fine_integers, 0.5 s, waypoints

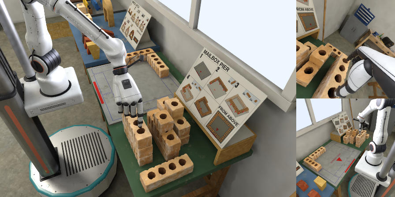R 376 -420 240, -1 0 -100, -1 -100 0, 87, tips 21 -8 176, 22 140 178, 9 62 106, -14 57 94, -30 55 84. Base. Camera 167 -1084 961, 29 68 -67, 92 -40 -1
37610,-41965,23972,31398,-207,-88,8733,2126,-763,17609,2171,14017,17766,883,6183,10558,-1411,5736,9360,-3044,5548,8401,0,0,0

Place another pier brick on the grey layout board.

38139,-42147,21150,31402,-202,-83,7865,2138,-110,17714,2175,13438,17878,883,6185,10439,-1411,5635,9360,-3005,5553,8415,5,4,0
